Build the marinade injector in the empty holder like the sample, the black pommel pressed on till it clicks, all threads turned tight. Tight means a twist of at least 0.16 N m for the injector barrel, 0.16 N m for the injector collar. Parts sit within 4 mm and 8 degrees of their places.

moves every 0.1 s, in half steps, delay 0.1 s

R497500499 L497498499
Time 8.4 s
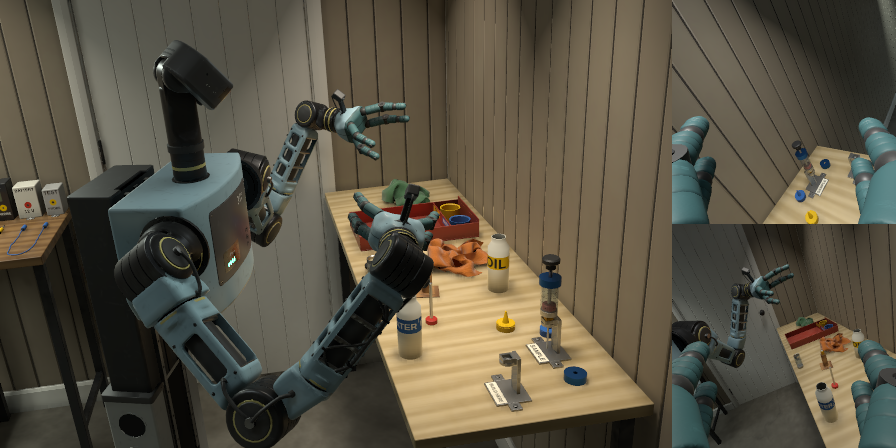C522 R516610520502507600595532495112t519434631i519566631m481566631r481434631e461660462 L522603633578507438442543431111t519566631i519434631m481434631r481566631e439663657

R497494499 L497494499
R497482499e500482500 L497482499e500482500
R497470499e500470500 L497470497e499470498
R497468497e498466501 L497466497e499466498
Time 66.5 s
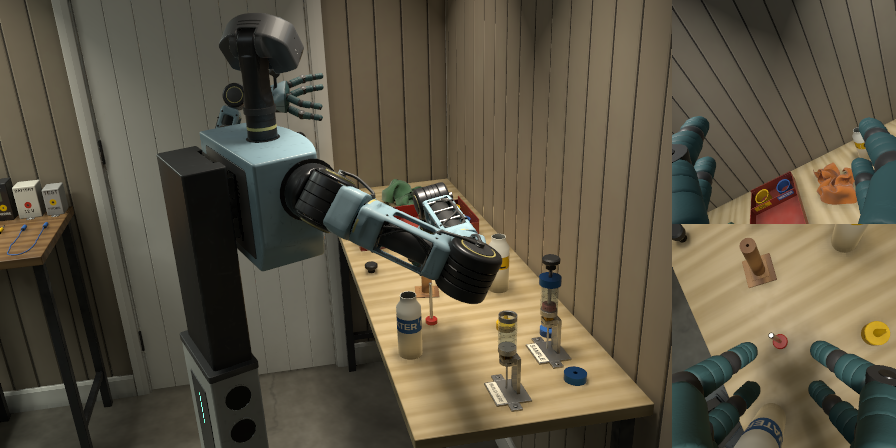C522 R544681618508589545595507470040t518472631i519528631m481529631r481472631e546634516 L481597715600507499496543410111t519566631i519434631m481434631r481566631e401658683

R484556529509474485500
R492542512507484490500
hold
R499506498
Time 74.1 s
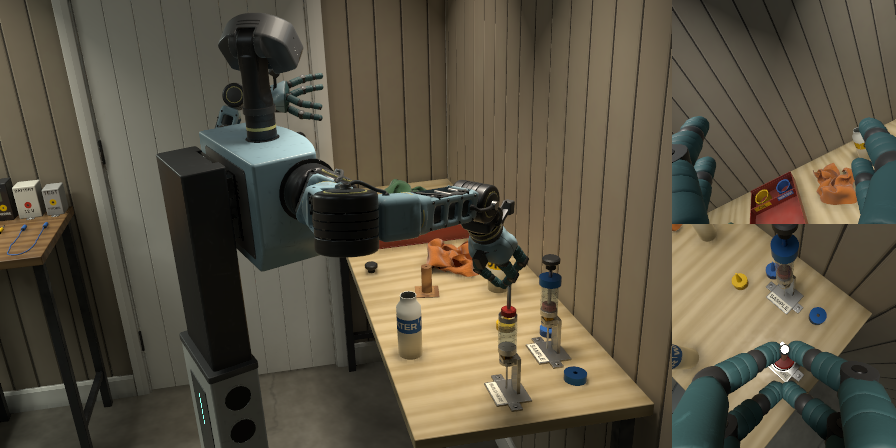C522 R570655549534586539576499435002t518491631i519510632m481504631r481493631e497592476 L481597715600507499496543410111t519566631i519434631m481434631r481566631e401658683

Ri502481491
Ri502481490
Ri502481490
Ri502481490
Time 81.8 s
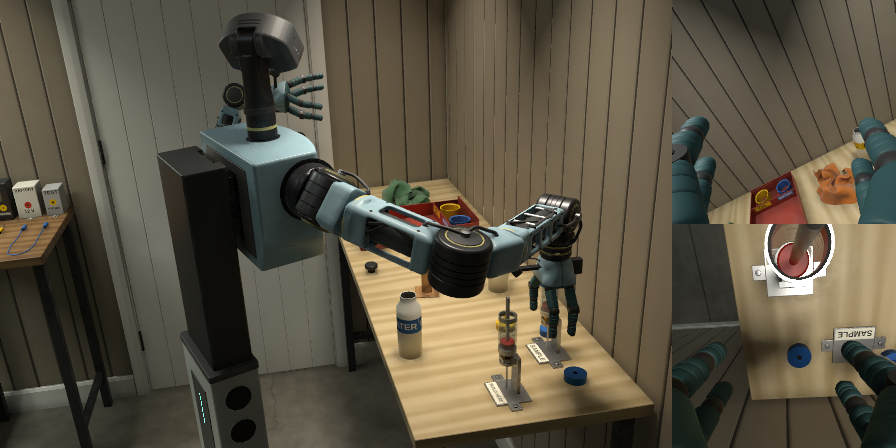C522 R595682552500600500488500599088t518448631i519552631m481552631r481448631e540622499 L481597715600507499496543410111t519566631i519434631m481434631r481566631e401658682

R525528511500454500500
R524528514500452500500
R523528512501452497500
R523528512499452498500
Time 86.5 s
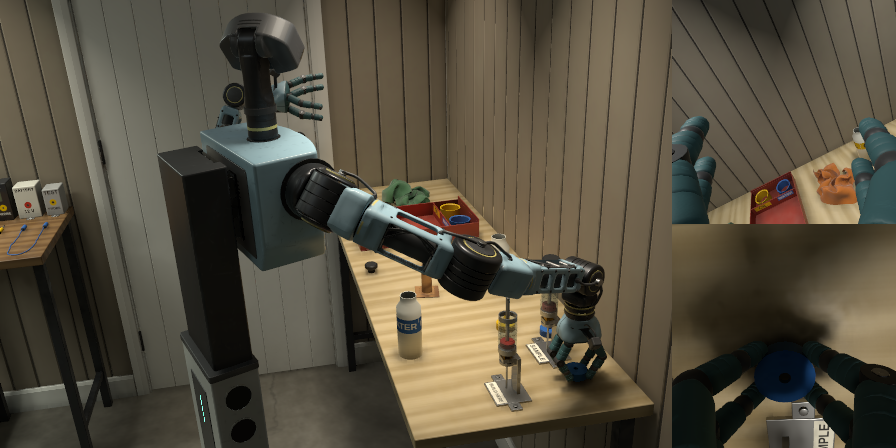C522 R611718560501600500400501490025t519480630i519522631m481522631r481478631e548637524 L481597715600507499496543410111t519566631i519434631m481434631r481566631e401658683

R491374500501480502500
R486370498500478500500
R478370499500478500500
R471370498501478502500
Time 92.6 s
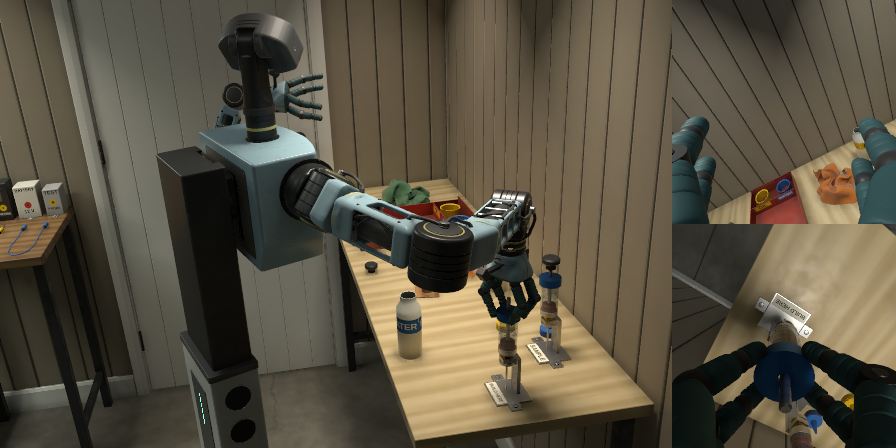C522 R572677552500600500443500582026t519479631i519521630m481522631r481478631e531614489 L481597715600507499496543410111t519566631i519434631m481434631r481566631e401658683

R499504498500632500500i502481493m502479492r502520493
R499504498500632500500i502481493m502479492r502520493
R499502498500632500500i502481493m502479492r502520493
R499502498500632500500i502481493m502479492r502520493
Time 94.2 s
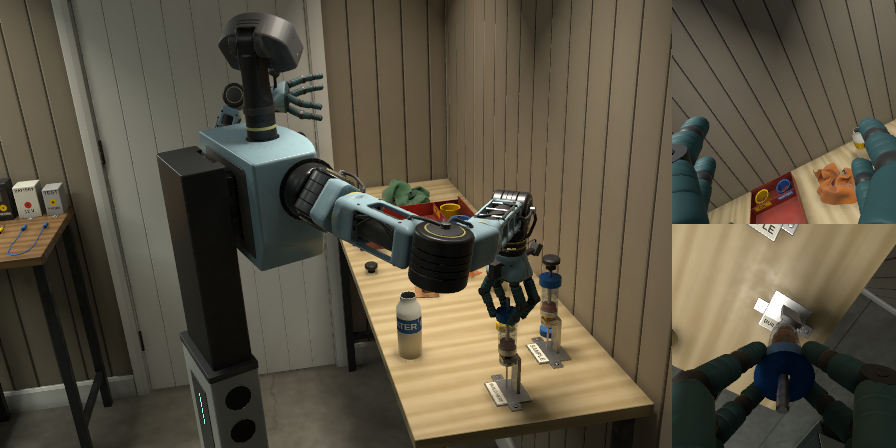C522 R572678552499600500554500416026t519479631i519521630m481522631r481478631e531614489 L481597715600507499496543410111t519566631i519434631m481434631r481566631e401658682

R499502498500628500500i503481493m503479492r503520493
R499502498500592500500i503481493m503479492r503520493
R499502498500550500500i503481493m503479492r503520493
Ri503481493m503479492r503520493
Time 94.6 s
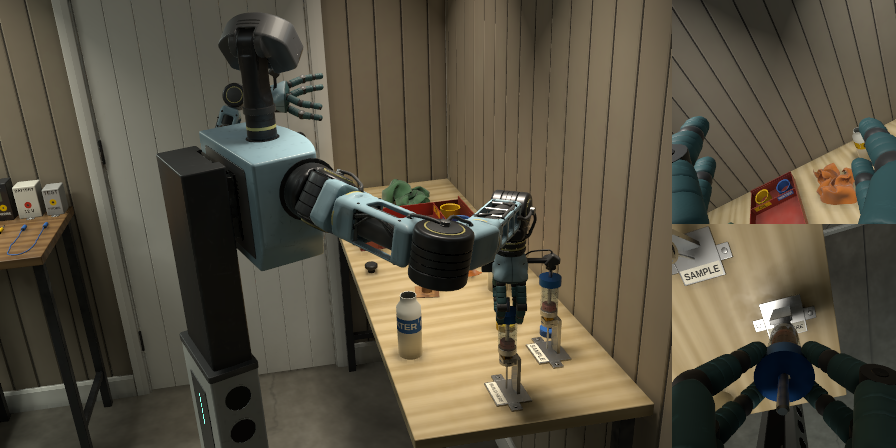C522 R573678552500600500483500401026t518480631i519521630m481522631r481478631e531614489 L481597715600507499496543410111t519566631i519434631m481434631r481566631e401658683

Ri503481493m503479492r503520493
Ri503481493m503479492r503520493
R499500498i503481493m503479492r503520493
Ri503481493m503479492r503520493
Ri503481493m503479492r503520493
Ri503481493m503479492r503520493
Ri503481493m503479492r503520493
Ri503481493m503479492r503520493
Ri503481493m503479492r503520493
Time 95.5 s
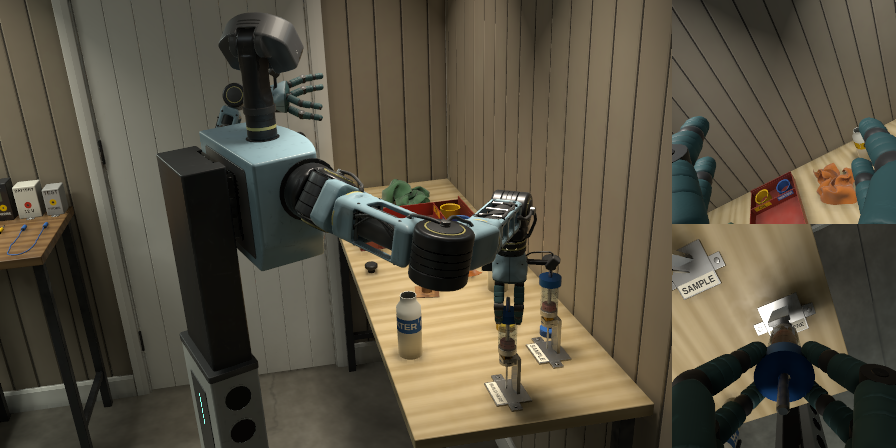C522 R573678552500600500476500403027t519479631i519522631m481523631r481478631e531614489 L481597715600507499496543410111t519566631i519434631m481434631r481566631e401658683

Ri503481493m503479492r503520493
Ri503481493m503479492r503520493
Rt500506498i501490497m501489497r501510497
Rt500501500i500499500m500501500r500501500
R497502499500498500500t500498500i500502500m500502500r500498500
Rt500496500i500504500m500504500r500496500
R499502498500476500500t500491500i500508500m500507500r500492500
R499500498500436500500t500490500i500509500m500508500r500491500
R499500498500400500500t500494500i500505500m500505500r500495500
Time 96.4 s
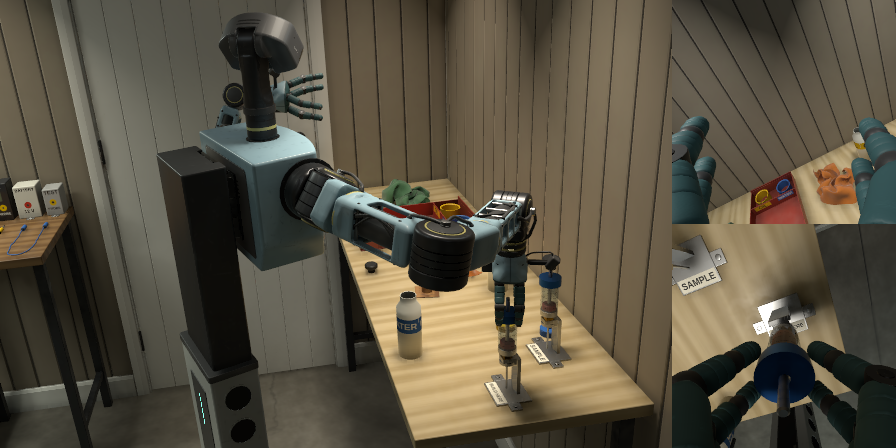C522 R573678552500600500484500401038t519473631i519527631m481528631r481472631e531614489 L481597715600507499496543410111t519566631i519434631m481434631r481566631e401658683

R497500499500382500500t500498500m500502500
R497500499502376499500r500501500
R497498499502374499500t500501500m500499500
R499498498500372500500
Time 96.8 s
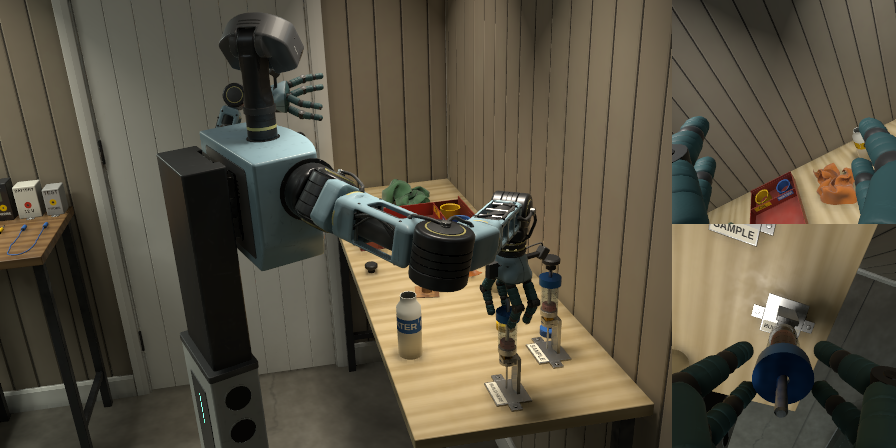C522 R573678552500600500552500414046t519469631i519531631m481531631r481469631e531614489 L481597715600507499496543410111t519566631i519434631m481434631r481566631e401658682

R499498498500372500500
R497500499500372500500
R497500499500372500500
R497500499500372500500
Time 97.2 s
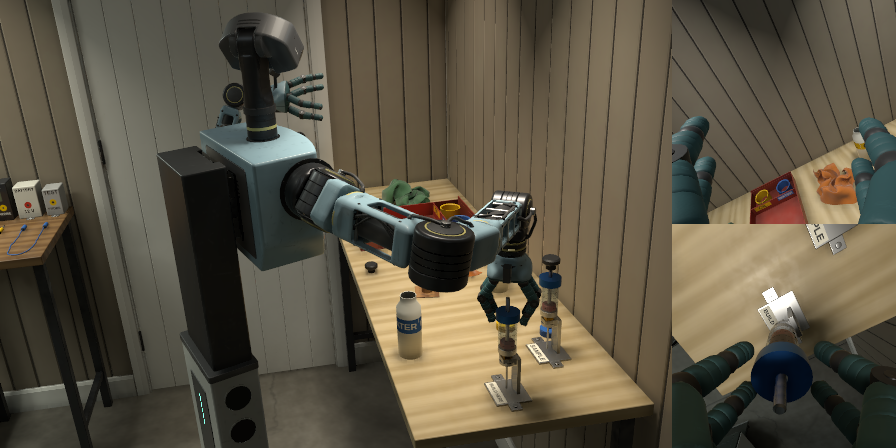C522 R573678552500600500597500476045t519469631i519531631m481531631r481470631e531614489 L481597715600507499496543410111t519566631i519434631m481434631r481566631e401658683

R497498499500372500500
R499498498500372500500
R500498500500374500500
R500500500500374500500
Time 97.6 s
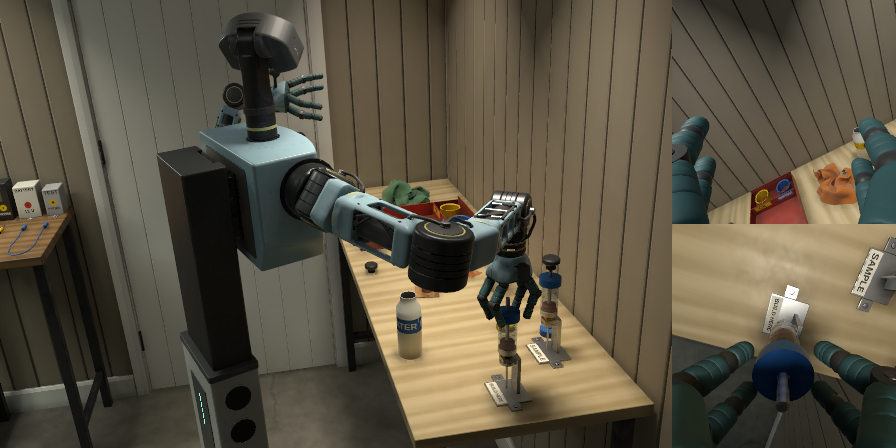C522 R573678552500600500586500551045t519469631i519531631m481531631r481470631e531614489 L481597715600507499496543410111t519566631i519434631m481434631r481566631e401658682

R497500499501372502500
R497500499501396502500
R497498499500436500500
hold
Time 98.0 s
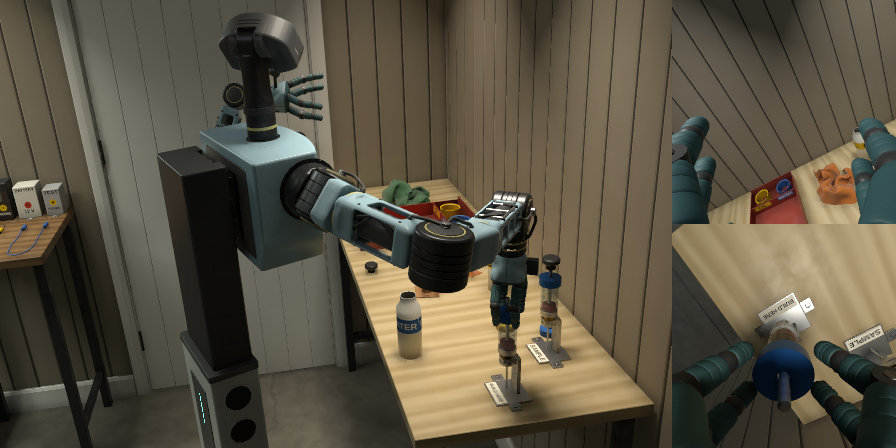C522 R573678552499600500538500592045t519469631i519531631m481531631r481470631e531614489 L481597715600507499496543410111t519566631i519434631m481434631r481566631e401658683

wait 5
R497500499
hold
hold
R497500499500502500500t500512500i500488500m500488500r500512500
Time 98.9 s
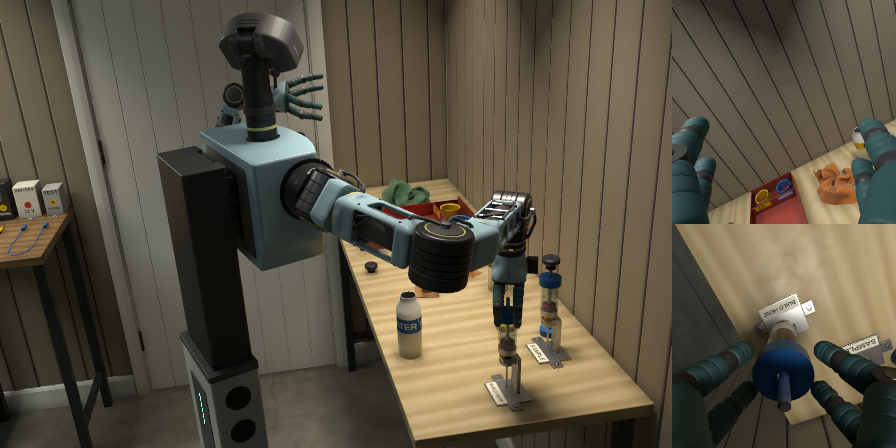C522 R573678552500600500527500596045t519469631i519531631m481531631r481470631e531614489 L481597715600507499496543410111t519566631i519434631m481434631r481566631e401658682

R497498499500510500500
R497498499500544500500i500489500m500489500
R497498499500582500500t500501499i500497499m500496499r500504499
R497500499500612500500t500505497i500491496m500490496r500509496
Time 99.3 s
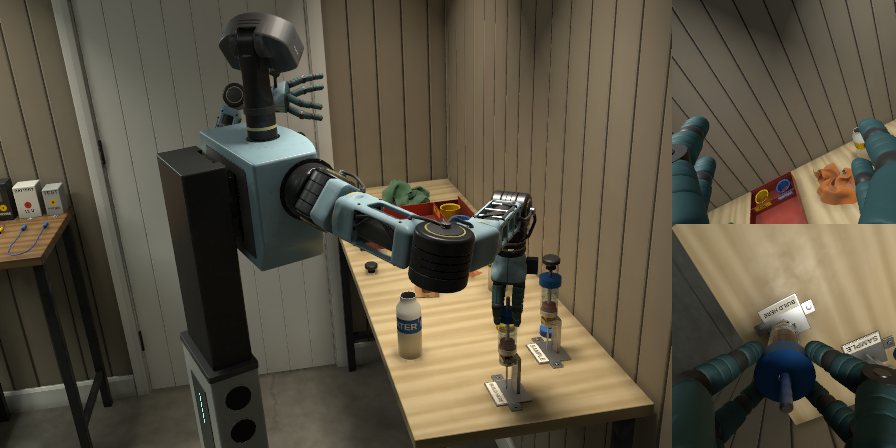C522 R572678552500600500535500594031t519477632i519524632m481523632r481478632e531614489 L481597715600507499496543410111t519566631i519434631m481434631r481566631e401658682

R497500499500624500500t500510496i500484494m500483494r500515494
R497500499500626500500t500512496i500483494m500482493r500517493
R497498499500628500500
R497498499500628500500e502494499
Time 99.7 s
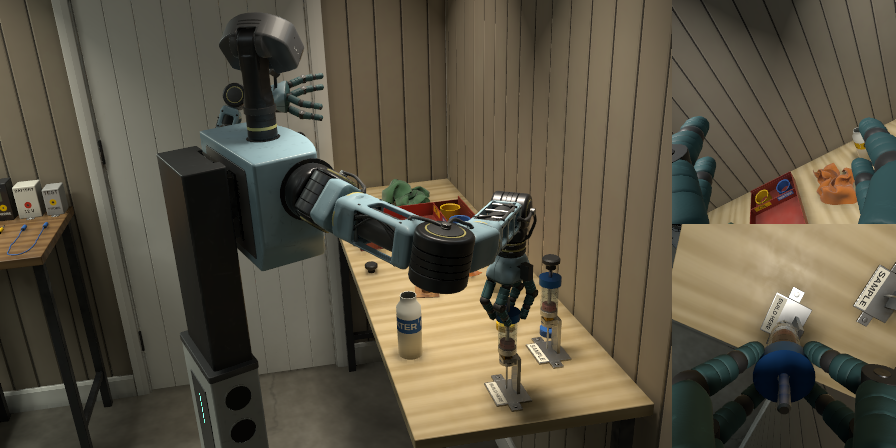C522 R572678552499600500588501548028t519478630i519522630m481522631r481479631e531614489 L481597715600507499496543410111t519566631i519434631m481434631r481566631e401658682

R497498499499628498500m500484494
R500498500499628498500
R497498499500628500500
R499498498500626500500
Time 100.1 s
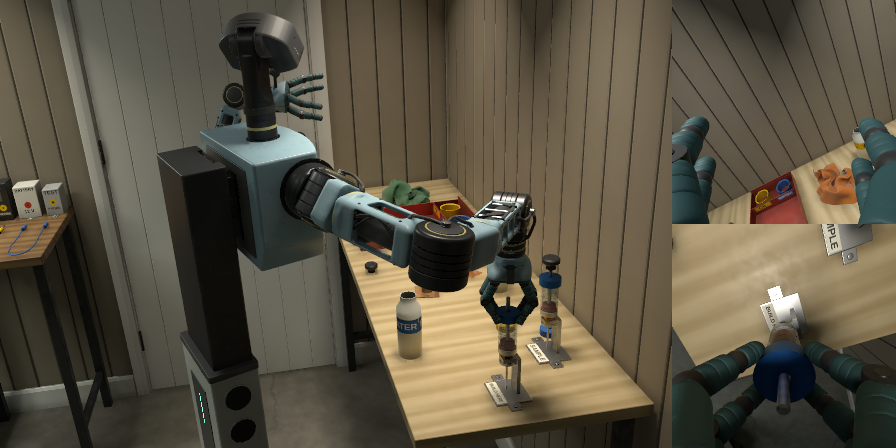C522 R572678552500600500596500473028t519478630i519522630m481522631r481479630e531614489 L481597715600507499496543410111t519566631i519434631m481434631r481566631e401658682

R497498499500626500500
R497498499500628500500
R497498499500628500500
R497498499500628500500
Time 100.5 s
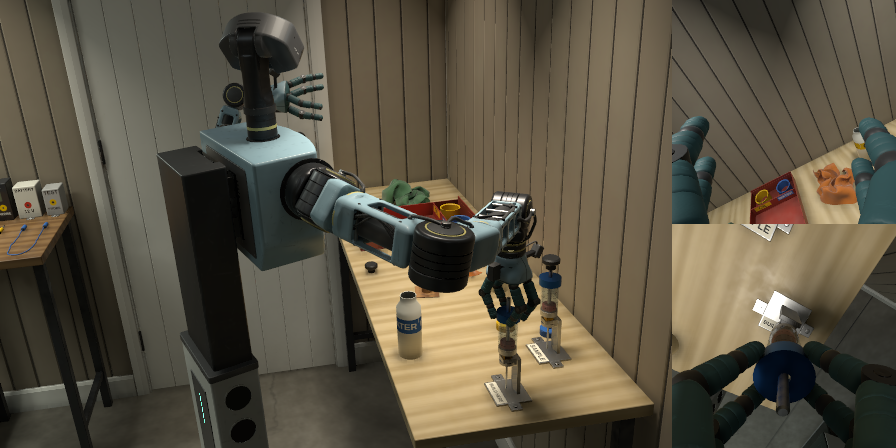C522 R572678552499600500550500414028t519478630i519522630m481522631r481479630e531614489 L481597715600507499496543410111t519566631i519434631m481434631r481566631e401658682

R498498501500620500500
R498498501500584500500
R497498499499544498500
Rt500508498i500487496m500486495r500512496
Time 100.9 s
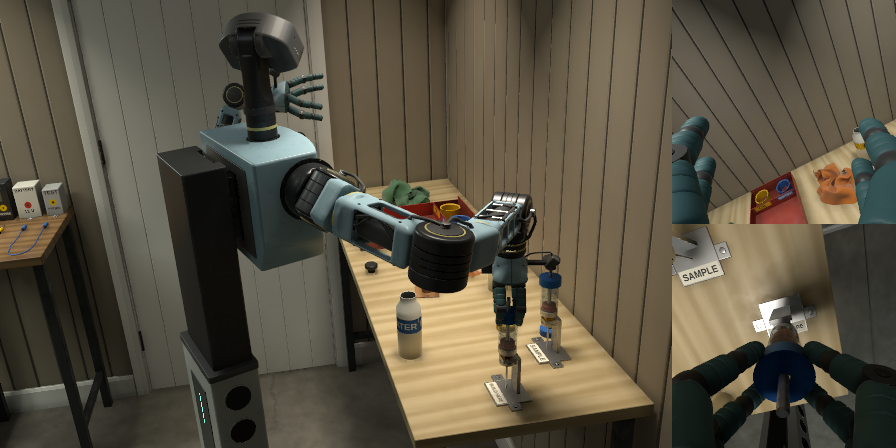C522 R572678552499600500482500402028t519478630i519522630m481522631r481479630e531614489 L481597715600507499496543410111t519566631i519434631m481434631r481566631e401658682

Rt500506498i500490497m500489496r500509497
hold
Rt499505499i500492498m500492498r500507498
R500496500t500502499i500497499m500497499r500503499
R500496500500498500500t500499500i500501500m500501500r500499500
Rt500497500i500503500m500503500r500497500
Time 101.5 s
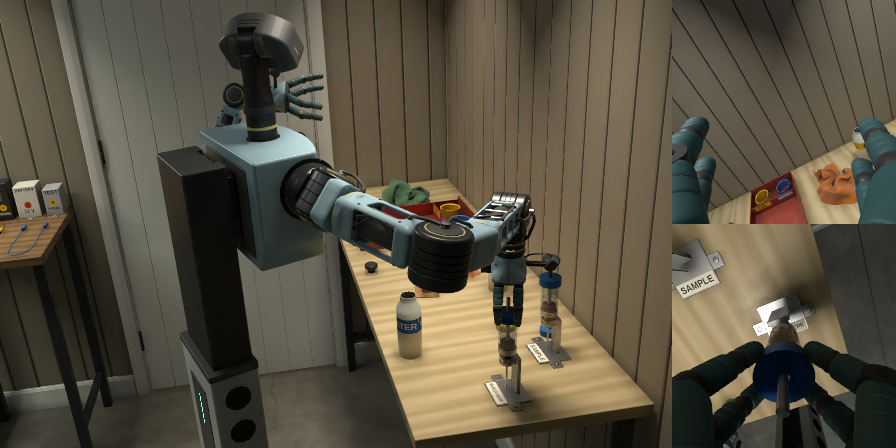C522 R572678552500600500476500403030t519477630i519523630m481522631r481478631e531614489 L481597715600507499496543410111t519566631i519434631m481434631r481566631e401658682

R497498499500490500500t500495500i500505500m500505500r500495500
R497498499500456500500t500493500i500507500m500508500r500492500
R497498499500416500500i500505500m500506500r500494500
R497498499500386500500
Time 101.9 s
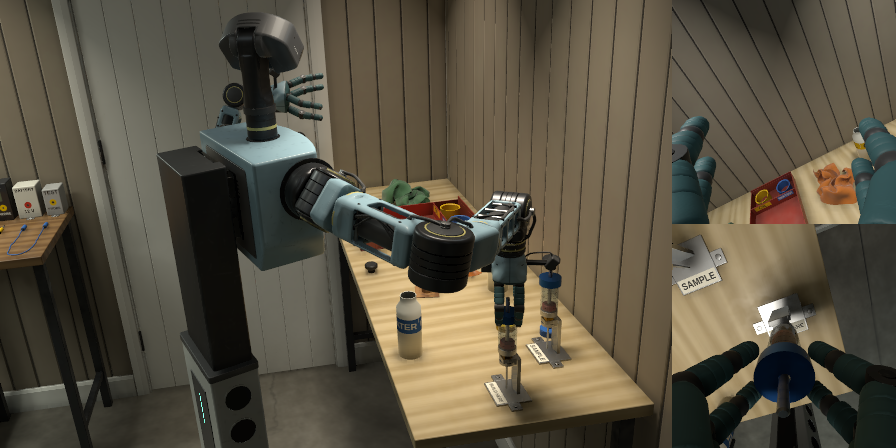C522 R572678552500600500485500401039t519472630i519527631m481527631r481473631e531614489 L481597715600507499496543410111t519566631i519434631m481434631r481566631e401658682

R499500498500374500500
R499500498500372500500t500500501
R497500499500370500500
R497498499500370500500
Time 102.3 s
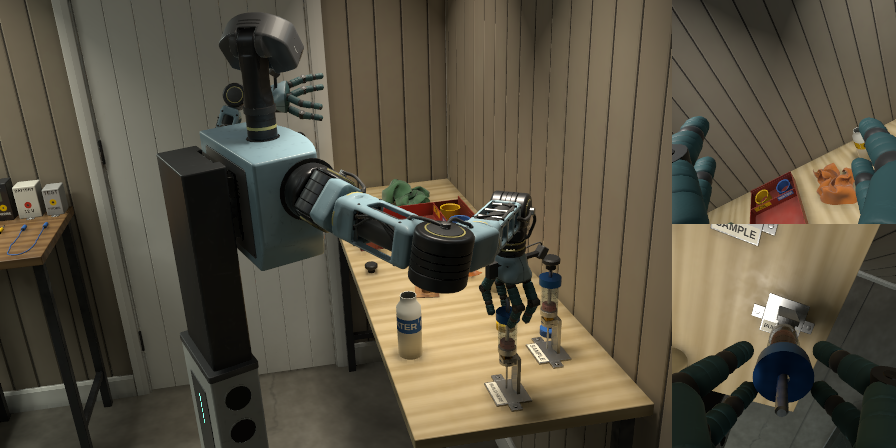C522 R572678552500600500545500411045t519469630i519530631m481530631r481470631e531614489 L481597715600507499496543410111t519566631i519434631m481434631r481566631e401658682

R497500499501370502500
R499500498501370502500
R499500498500370500500
R497498499502370499500e502492499
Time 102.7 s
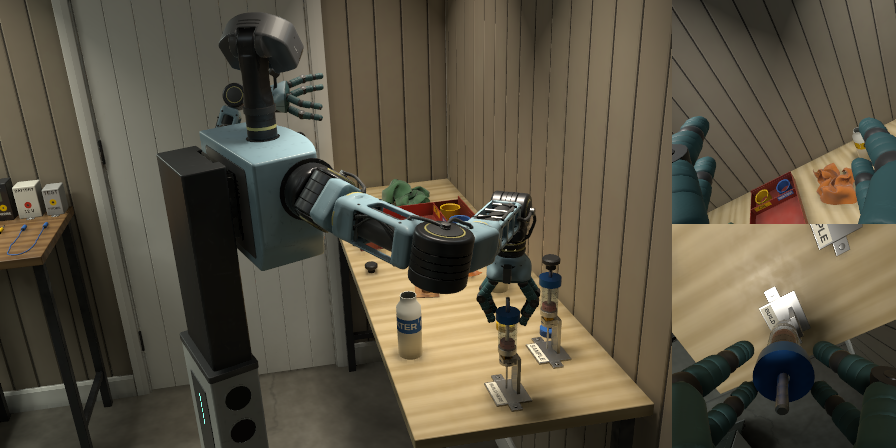C522 R572678552499600500598501479045t519469631i519530631m481531631r481470631e531615489 L481597715600507499496543410111t519566631i519434631m481434631r481566631e401658682

R497498499502370499500
R497498499500370500500
R497500499500370500500
R498500501500370500500
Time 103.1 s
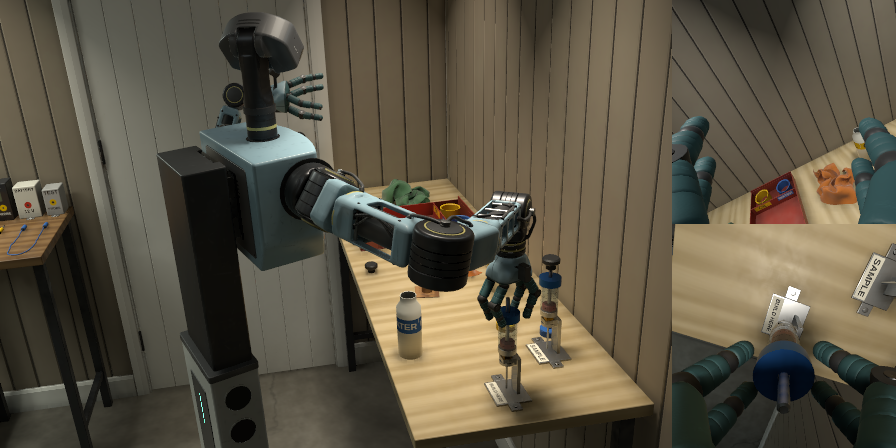C522 R572678552500600500584500555045t519469631i519530631m481531631r481470631e531613488 L481597715600507499496543410111t519566631i519434631m481434631r481566631e401658682

R500500500500370500500
R499498498500370500500
R497498499500370500500
R497498499500372500500
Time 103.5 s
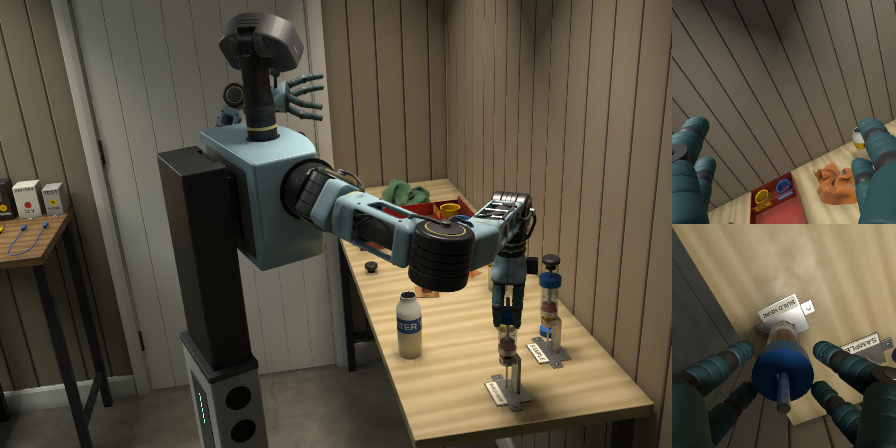C522 R573678552500600500520500598045t519469631i519530631m481531631r481470631e531614489 L481597715600507499496543410111t519566631i519434631m481434631r481566631e401658682

R497500499500370500500
R499500498500370500500
R499500498500378500500
R497498499500414500500
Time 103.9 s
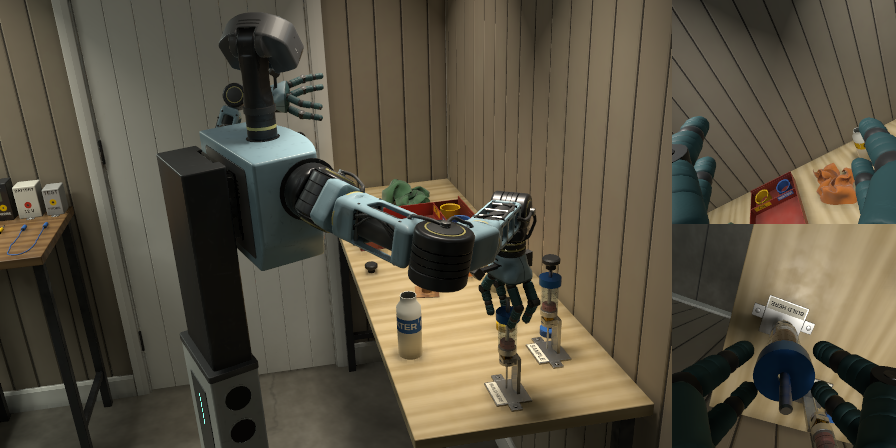C522 R572678552500600500444500583045t519469631i519530631m481531631r481470631e531614489 L481597715600507499496543410111t519566631i519434631m481434631r481566631e401658682

R497498499
hold
hold
hold
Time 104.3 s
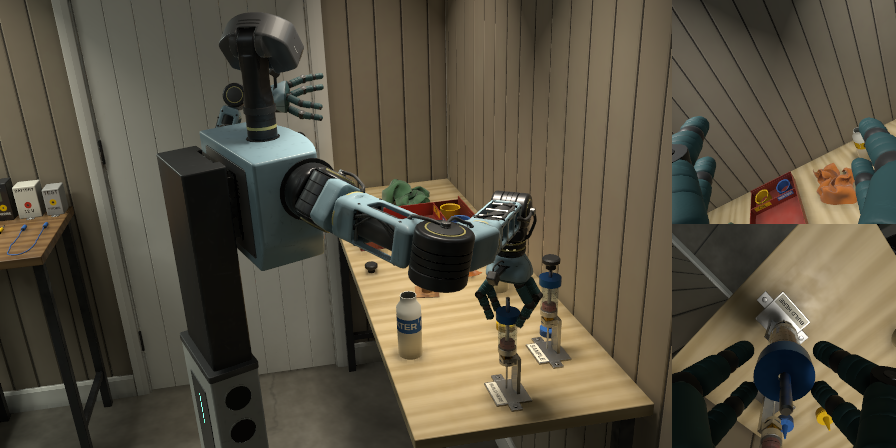C522 R572678552499600500418500557045t519469631i519530631m481531631r481470631e531614489 L481597715600507499496543410111t519566631i519434631m481434631r481566631e401658682

Rt499506500i500495501m500495501r500505501
R497498499500510500500t499512500i500489501m500489501r500511501
R497498499500544500500i500489500m500488500r500512500
R497500499500586500500t500503499i500495499m500495499r500505499
R499500498500616500500t500506498i500491497m500491497r500508497
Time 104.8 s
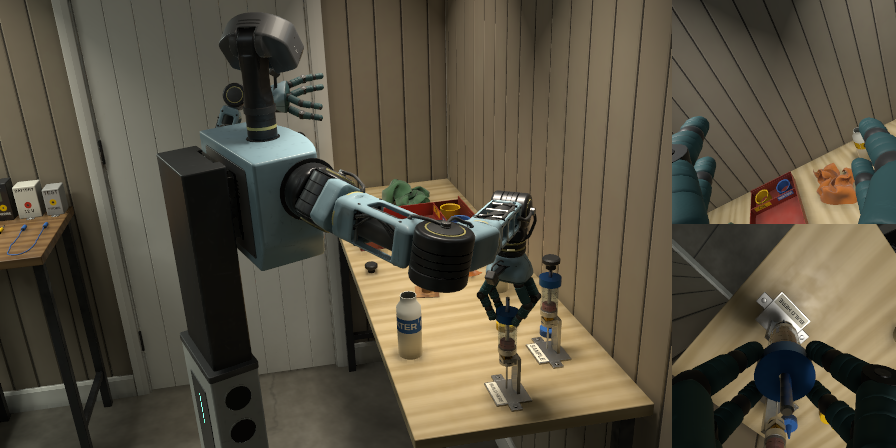C522 R572678552499600500423500563030t518477632i519524632m481524632r481477632e531614489 L481597715600507499496543410111t519566631i519434631m481434631r481566631e401658682

R499500498500628500500t500510496i500485494m500484494r500514495
R497500499500630500500t500513495i500482493m500481493r500518493
R497498499499630498500r500517494
R497498499499630498500i500483494
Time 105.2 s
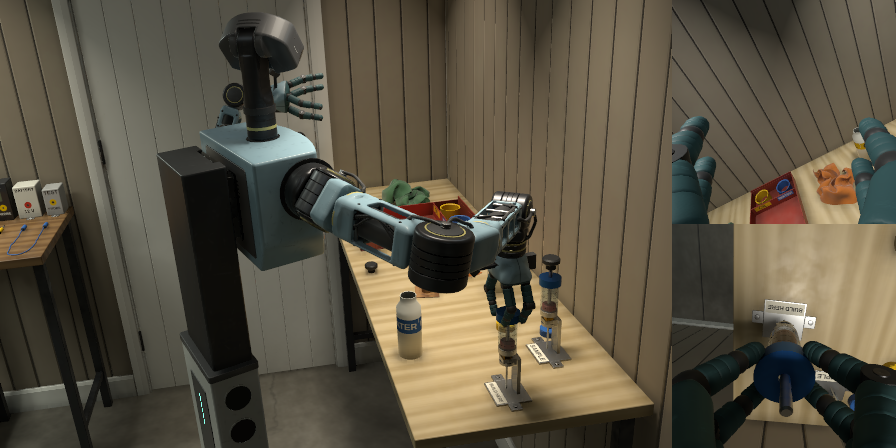C522 R572678552499600500484500599028t518478631i519522630m481522631r481478631e531614489 L481597715600507499496543410111t519566631i519434631m481434631r481566631e401658682

R497498499500632500500
R497498499500632500500t500511497
R497498499500632500500e502496499
R500498500500630500500
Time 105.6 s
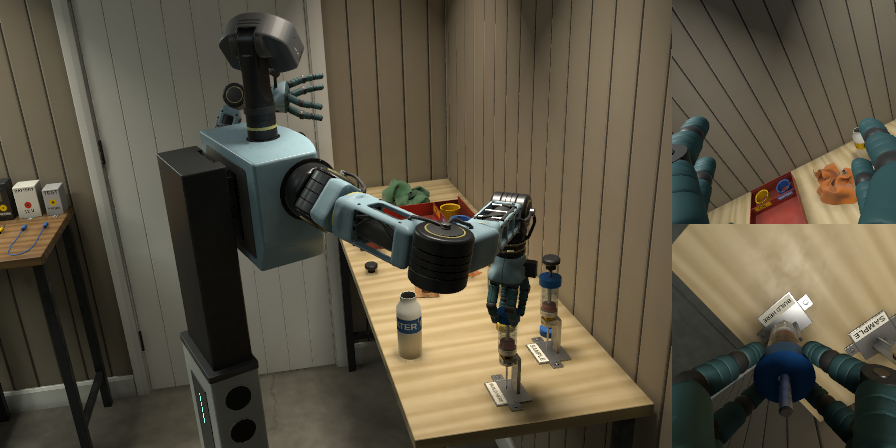C522 R572678552500600500560500580027t519479630i519522630m481522631r481479630e531614489 L481597715600507499496543410111t519566631i519434631m481434631r481566631e401658682

R500498500500630500500
R499498498500632500500
R497498499500632500500
R497498499500632500500
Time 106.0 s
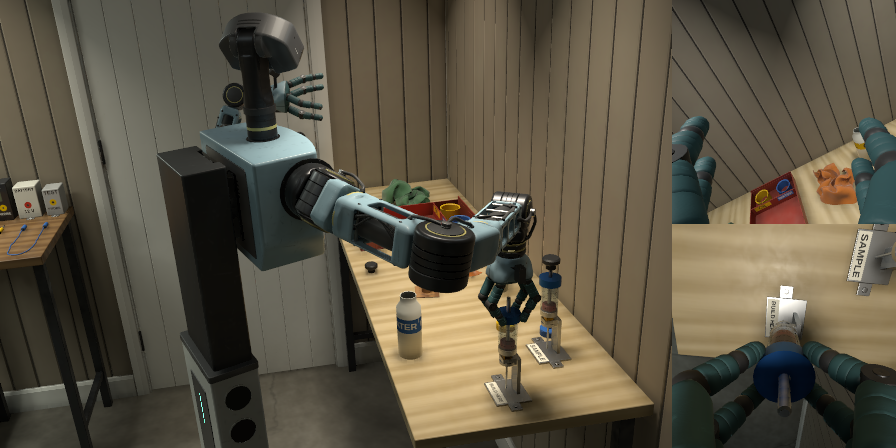C522 R573678552500600500599501514027t519478630i519522630m481522631r481479630e531614489 L481597715600507499496543410111t519566631i519434631m481434631r481566631e401658682

R497498499500630500500
R497498499500624500500
R497498499499614498500
R497498499499602498500
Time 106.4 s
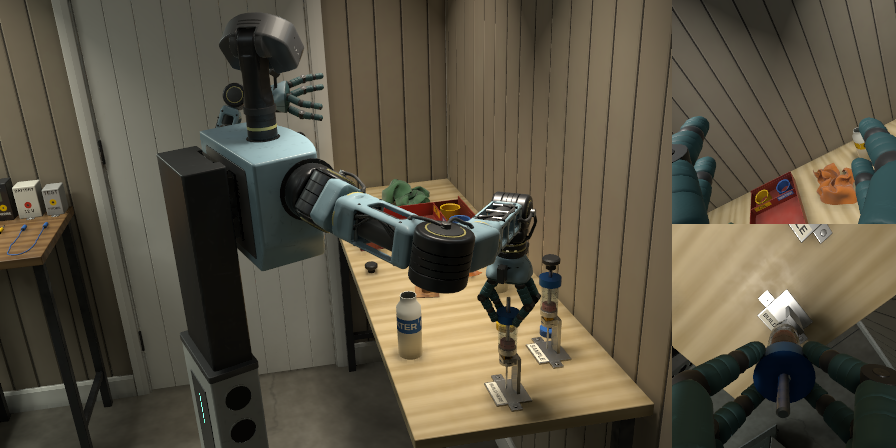C522 R572678552499600500579501439027t519478630i519522630m481522631r481479630e531614489 L481597715600507499496543410111t519566631i519434631m481434631r481566631e401658682

R498498501500590500500
R498498501500578500500
R497498499500568500500t500507498i500490497m500489497r500510497
R499498498500562500500t500508497i500488496m500487495r500512496
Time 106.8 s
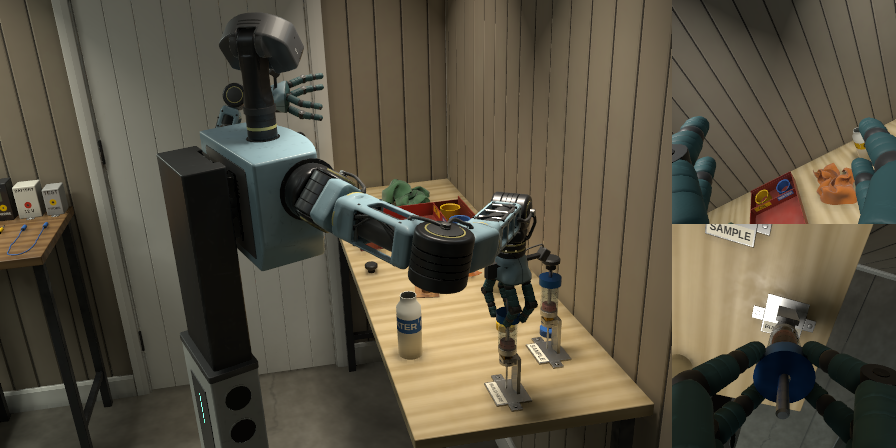C522 R572679552499600500534500406027t519478630i519522630m481522631r481479630e531614489 L481597715600507499496543410111t519566631i519434631m481434631r481566631e401658682

R499498498500558500500t500510497i500486495m500484495r500514495
R497498499500496500500t499511497i500484495m500482494r500516495
hold
hold
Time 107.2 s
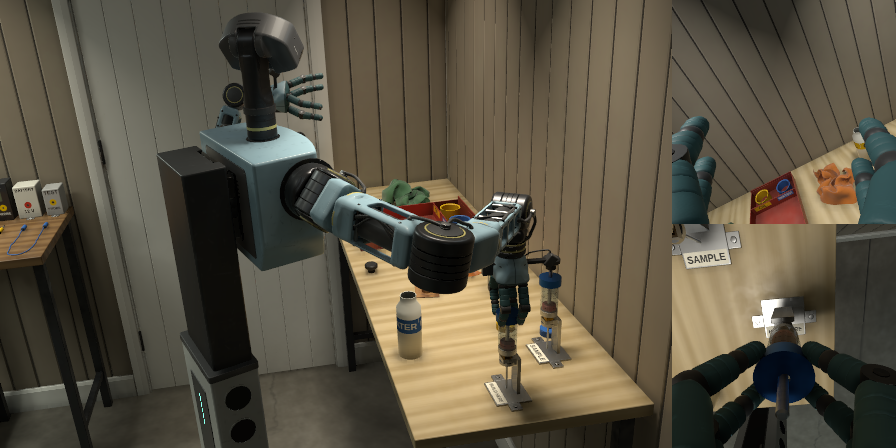C522 R572679552499600500506500400026t519479630i519521630m481522630r481479630e531614489 L481597715600507499496543410111t519566631i519434631m481434631r481566631e401658682

Rr501516494
hold
Rt499509497i501486495m501485495r501514495 L497500499t500497500i500504500m500504500r500496500
Rt500504499i500494498m500494498r500506498 L504522498500500509500t500488500i500512500m500512500r500488500
Rt500499500i500501500m500501500r500499500 L511550495500500520500t500488500i500512500m500512500r500488500
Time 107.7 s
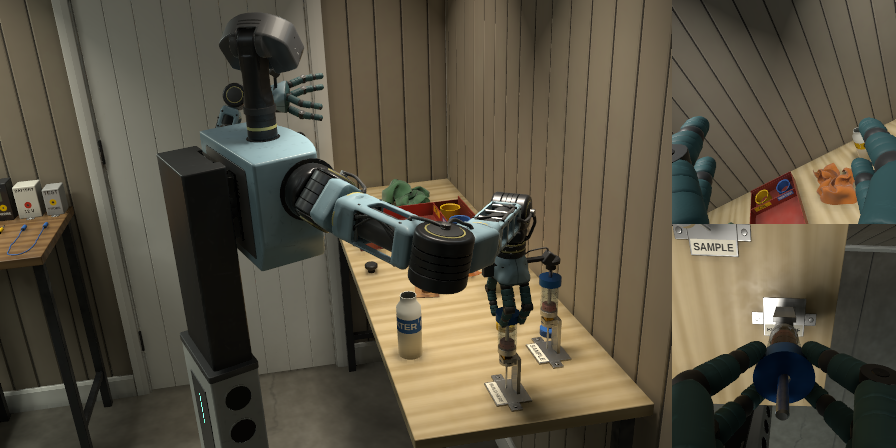C522 R572679552499600500517500402026t519479630i519521630m481522630r481479630e531614489 L481597715600507499496543410111t519565631i519435631m481435631r481565631e401658682

R498496501t500497500i500503500m500503500r500497500 L520578495501500532500t500489500i500511500m500511500r500489500
R497492499t500495500i500504500m500504500r500495500 L526594495500500539500t500490500i500511500m500511500r500489500
R497472499t499485500i500515500m500514500r500485500 L529604496500500544500i500511501m500511501r500489501
R499446498t499485500i500516500m500515500r500484500 L530606498501500546500t500499500i500501500m500501500r500499500
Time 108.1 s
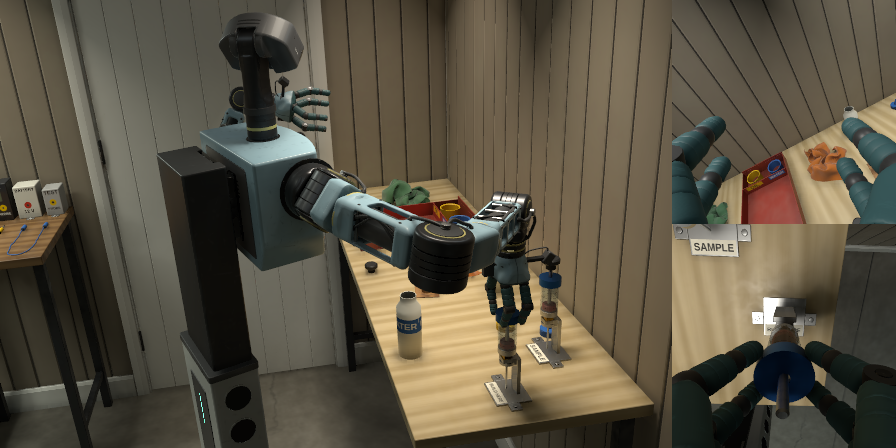C522 R572678552499600500517500401031t519477630i519524631m481525631r481476631e531614489 L484607714598520499491542410089t519553631i519447631m481447631r481553631e398657681

R498424501504496494500t499489500i500512500m500511500r500489500 L529608496501500546500t500496500i500506500m500506500r500494500
R499416503508490488500i500505500m500504500 L530608493501500546500t500480499i500529497m500529497r500471497
R499424513512482482500r500499500 L530608489501500546500t500496500i500506500m500506500r500494500e478460523
R502436525515476476500 L530606484501500546500t500503499i500495499m500495499r500505499e482454532
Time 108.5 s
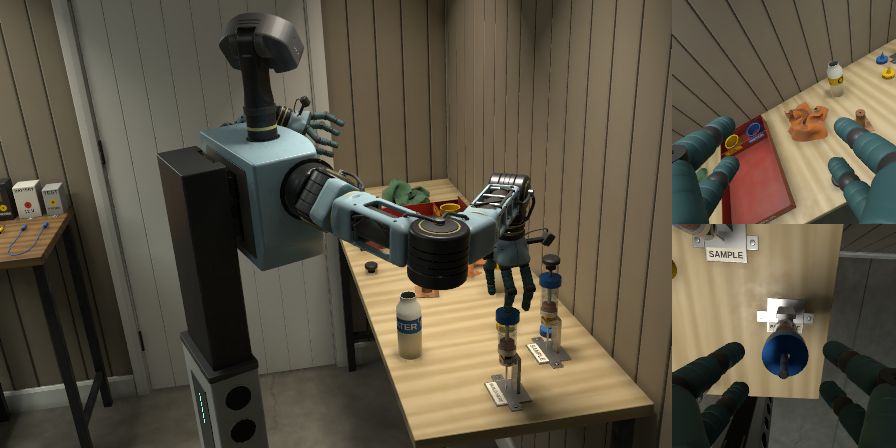C522 R572667553503600502520501402060t518462630i519538631m481538631r481462631e529611487 L490629714588548499478537410068t519543632i519459632m481459632r481541632e394653682

R506450537518472472500 L529606482501500546500t500510500e489450540
R509460544518472468500 L529606481501498546500e500448548
R511466550517472468500 L529608481503498545500e510442557
R510472552516474467500 L529608482503500545500
